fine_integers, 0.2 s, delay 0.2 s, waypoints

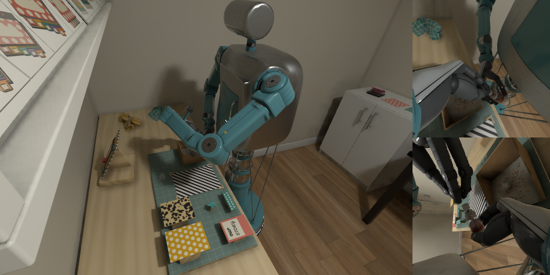R 196 33 887, -25 96 11, 75 27 -61, 25, tips 15 26 124, 21 66 125, 5 66 125. L 258 6 949, -68 35 -64, 12 92 38, 0, tips 15 -41 124, 24 -50 125, 6 -50 125. Base. Camera 491 807 1550, -25 -77 -59, -96 29 3
19600,3346,88712,-12367,-8188,-5327,2498,1539,2580,12418,2066,6558,12489,452,6597,12534,25752,551,94944,501,-23230,-5226,0,1529,-4139,12395,2387,-5022,12541,628,-4980,12474,0,0,0

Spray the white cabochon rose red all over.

19662,3286,88752,-12416,-8268,-5425,1039,1739,5263,11517,1994,4953,11959,489,5583,12147,25792,1374,93744,866,-23244,-5597,0,1543,-4432,12300,2329,-4828,12469,614,-4854,12403,51,33,0
